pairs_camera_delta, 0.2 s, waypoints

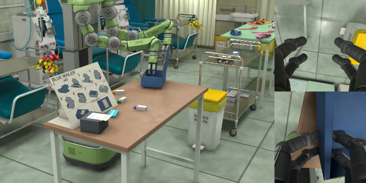R 115 -129 2747, -5 99 13, -18 11 -98, 3, tips 18 -7 143, 18 12 142, -18 12 142, -18 -7 142. L 251 -297 2930, 0 98 20, 46 -18 87, 49, tips 18 33 146, 18 -33 146, -18 -33 147, -18 33 146. Base. Camera 794, 0 -95 -32

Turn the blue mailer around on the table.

R: position x=+41 y=+7 z=-4 rotation rx=+0.0 ry=+17.6 rz=+5.6 grip=-3 thumb thumb_x=+1 thumb_y=+21 thumb_z=-14 index index_x=+0 index_y=-31 index_z=-19 middle middle_x=+0 middle_y=-31 middle_z=-18 ring ring_x=+0 ring_y=+32 ring_z=-23 | L: position x=-1 y=-1 z=+0 rotation rx=+0.1 ry=+0.1 rz=-0.2 thumb thumb_x=+0 thumb_y=+0 thumb_z=+0 index index_x=+0 index_y=+0 index_z=-1 middle middle_x=+0 middle_y=+0 middle_z=+0 ring ring_x=+0 ring_y=+0 ring_z=+0 | base forward=+0 left=+0 turn_left=+0.0
